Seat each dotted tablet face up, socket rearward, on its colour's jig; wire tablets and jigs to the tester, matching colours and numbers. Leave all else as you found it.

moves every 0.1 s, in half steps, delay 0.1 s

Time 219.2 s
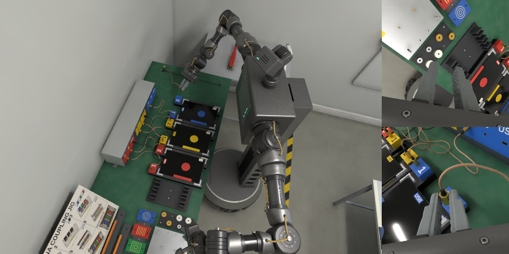C559 R499835526444556439429505570012e571749596 L509794295465588533477458588022e594734281

R497540493
hold
R500502500500500500500
hold
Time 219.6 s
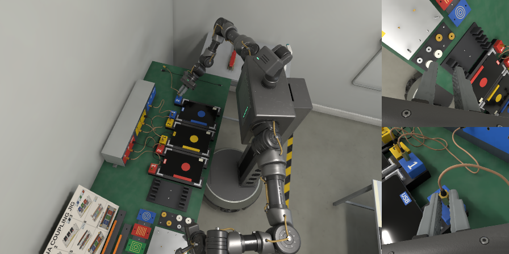C559 R497844524440553440429500570012e566757593 L509794295465588533477458588022e594734281

hold
hold
hold
hold
R500504500
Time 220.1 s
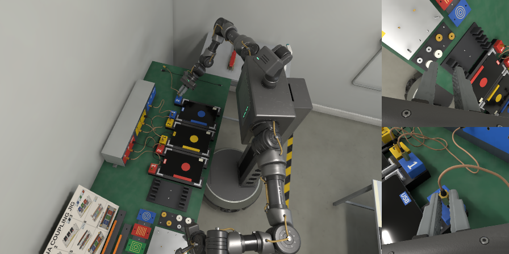C559 R497844524440553440429500570012e565757593 L509794295465588533477458588022e594734281

R500510500
R501514502
R501516502
R502522499
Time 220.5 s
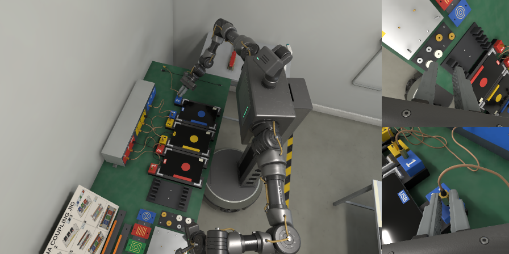C559 R497846524440553440429500570012e565758592 L509794295465588533477458588022e594734281

R502528499
R502532499
R500534500
R500530500
